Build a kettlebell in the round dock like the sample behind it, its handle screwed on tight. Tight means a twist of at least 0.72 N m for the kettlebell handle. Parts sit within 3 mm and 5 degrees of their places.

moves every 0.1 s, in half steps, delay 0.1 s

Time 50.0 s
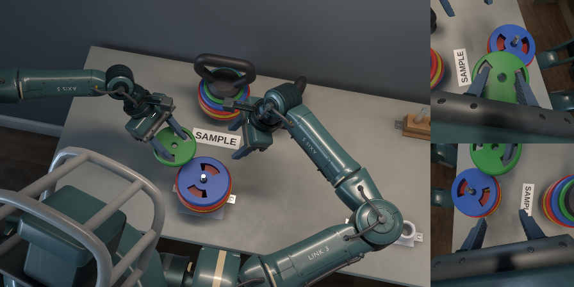C567 R514795377462592493482500598062e573745315 L482798370553577466446500416049e379742379

R546500545504468485503 L567484434497482499500e560460502
R548502545506468484500 L558494442499486498500
R548502545506468484500 L544498457500490500500
R547502547507468486500 L525498478500494500500
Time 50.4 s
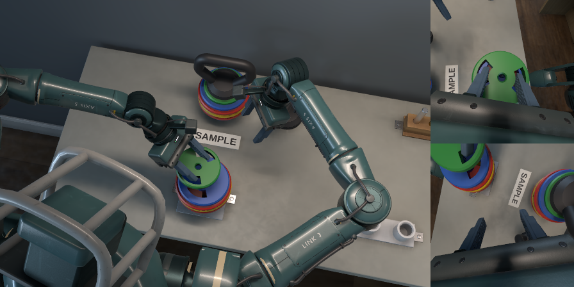C567 R523795385473596489462500592065e570744322 L494796359557577470454500411049e389736380

R547504547509468485500
R547506547509468485500 L498498501
R545506548510466487503
R546508550512466488500
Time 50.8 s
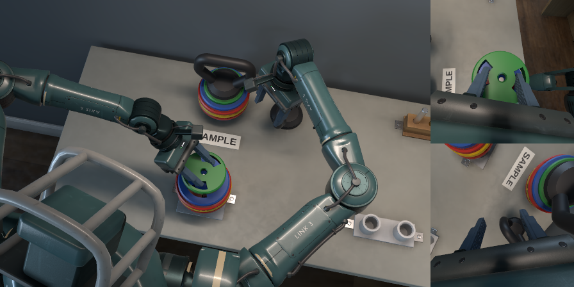C567 R534796396486598489440501580065e564743329 L496796357557577472456500410049e393734379

R548508549512468488503
R546508550512468488500
R543508549513468490500
R537508540511474491500
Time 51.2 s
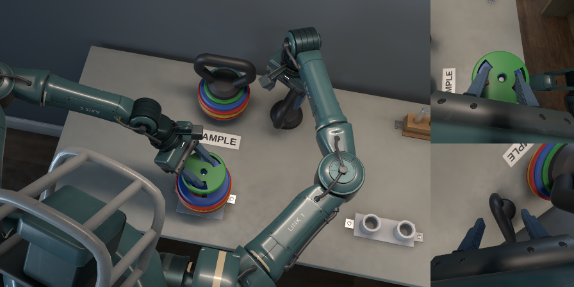C567 R544798407496600495422500562069e559743335 L496796357557577472456500410049e393734379

R531508530508480494500
R516504517505488496500
hold
hold
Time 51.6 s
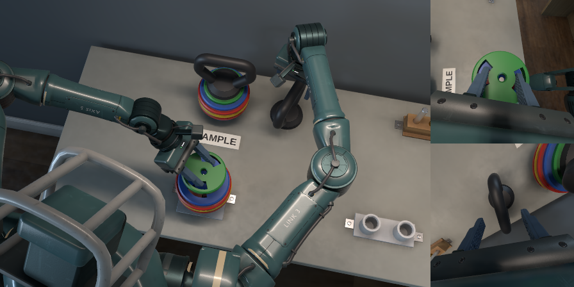C567 R549799413501600500414501552069e556744338 L496797357557577472456500410049e393734379

hold
hold
hold
L498508496
L498518495
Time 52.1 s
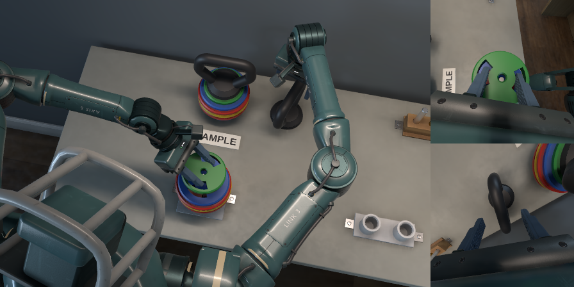C567 R549799413501600500415501552069e556744338 L496797357557577472456500410049e393734379

L498524496
L500524500
L498528501
L498530501
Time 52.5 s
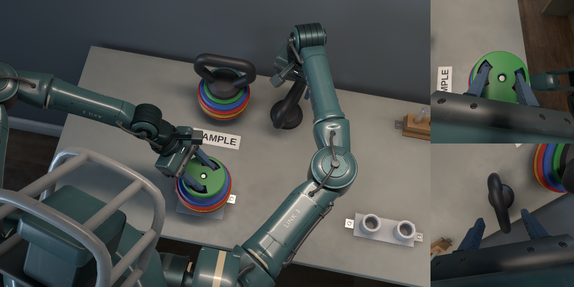C567 R549799413501600500415501552069e556744338 L496804356557577472456500410049e394738380

L500526500
L500520500500500500510
L499512498500500500507
hold
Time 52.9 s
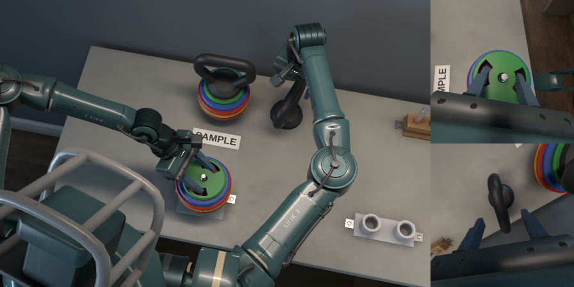C567 R549798413501600500415501552069e556744338 L496807357558576472456501410054e394740380

hold
L498496501
L493474503500496500500
L482454510500492500500
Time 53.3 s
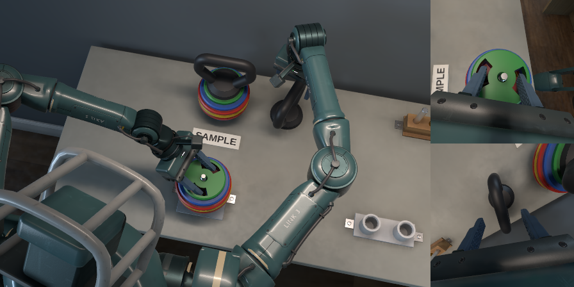C567 R549799413501600500415501552069e556744338 L496806357558577472457500410056e393739380

L457450526497482499500
L433456540497470499500
L423456545499466498500e410438474
L426452546500466496500e415440465
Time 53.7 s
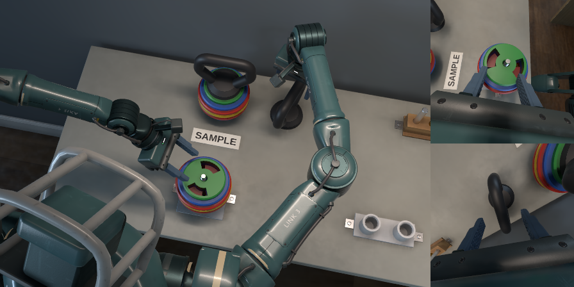C567 R549799413501600500415501552069e556744338 L483795364563576484475500403056e377728377

L428450545500464496500e412452460
L426450546498464496500e416458454
L429448547499466498500e422466451
L429448547501466497500e425476448
